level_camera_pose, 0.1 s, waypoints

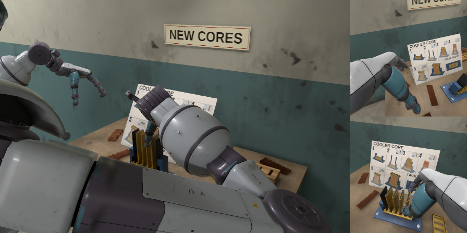R -77 447 881, -34 90 27, 61 0 79, 31, tips 21 22 153, 21 93 155, 9 54 92. L -369 358 1109, 35 91 -24, -58 0 -82, 119, tips 21 14 152, 30 -130 154, 6 -130 154. Base. Camera 612, 0 38 93, 100 1 0
R481612470466590527561500579031t500500500i500500500m500500500 L408589527535591476442500418119t500500500i500500500m500500500 B500500500

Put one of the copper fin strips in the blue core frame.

R481602470466590527561500579035t500497500i500503500m500500499 B499500500
